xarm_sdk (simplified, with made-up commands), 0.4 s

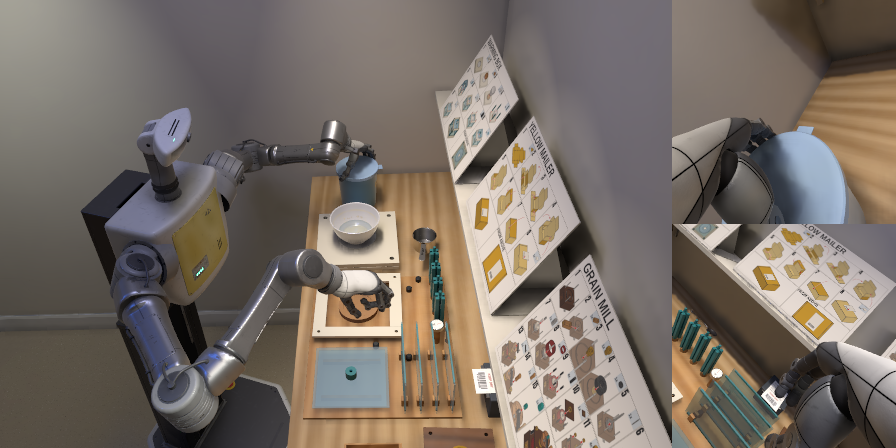R 622 -98 352, 14 10 -99, 80 57 17, 40, tips 14 23 134, 26 79 135, 7 79 135, -11 44 71. L 309 706 146, 0 -1 -100, -26 -97 1, 104, tips 6 37 116, 25 -134 120, 7 -134 122, -11 -132 119. Base. Camera 977 -1055 1432, -31 71 -63, 93 36 -6
right.set_servo_cartesian([622.4, -97.8, 352.3, 170.1, -0.1, 125.3])
right.set_gripper_position(324)
right.move_thumb(14.1, 23.1, 133.9)
right.move_index(25.9, 79.0, 135.1)
right.move_middle(6.7, 78.8, 135.2)
right.move_ring(-10.7, 43.7, 71.0)
left.set_servo_cartesian([308.8, 705.6, 146.3, 179.7, -0.2, -15.0])
left.set_gripper_position(850)
left.move_thumb(5.9, 37.3, 115.9)
left.move_index(25.0, -134.4, 120.5)
left.move_middle(6.9, -134.4, 121.7)
left.move_ring(-11.0, -132.3, 118.9)
base.move(0.0, 0.0, 0.0)

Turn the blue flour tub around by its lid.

right.set_servo_cartesian([622.5, -97.3, 352.2, 170.1, -0.1, 125.3])
right.set_gripper_position(327)
right.move_thumb(14.4, 23.7, 133.8)
right.move_index(25.6, 79.4, 135.2)
right.move_middle(7.4, 78.2, 135.3)
right.move_ring(-10.7, 43.7, 70.7)
left.set_servo_cartesian([308.7, 705.9, 144.1, 179.8, -0.2, -14.9])
left.move_thumb(4.9, 32.3, 119.9)
left.move_index(24.8, -128.8, 123.7)
left.move_middle(6.9, -130.8, 122.5)
left.move_ring(-11.0, -129.9, 120.2)
